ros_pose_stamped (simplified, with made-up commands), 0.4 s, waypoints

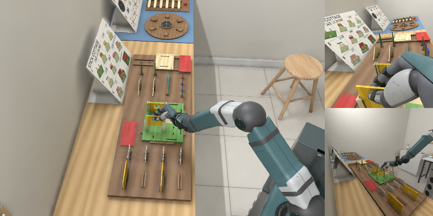R -98 -700 130, 38 -69 -61, -89 -46 -3, 0, tips 15 39 124, 21 53 125, 4 53 124. Base. Camera 630 -171 1258, -54 -36 -76, -56 83 1
pose: {position: {x: -0.0978, y: -0.7002, z: 0.1296}, orientation: {x: 0.764, y: -0.473, z: 0.382, w: 0.217}}
gripper: {position: 0.0000}
thumb: {thumb_x: 0.0154, thumb_y: 0.0387, thumb_z: 0.1238}
index: {index_x: 0.0213, index_y: 0.0527, index_z: 0.1253}
middle: {middle_x: 0.0042, middle_y: 0.0526, middle_z: 0.1243}
base: {forward: 0.0000, left: 0.0000, turn_left: 0.000}

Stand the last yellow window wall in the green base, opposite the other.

pose: {position: {x: -0.0978, y: -0.7005, z: 0.1017}, orientation: {x: 0.764, y: -0.472, z: 0.381, w: 0.220}}
thumb: {thumb_x: 0.0164, thumb_y: 0.0483, thumb_z: 0.1207}
index: {index_x: 0.0203, index_y: 0.0464, index_z: 0.1234}
middle: {middle_x: 0.0046, middle_y: 0.0496, middle_z: 0.1225}
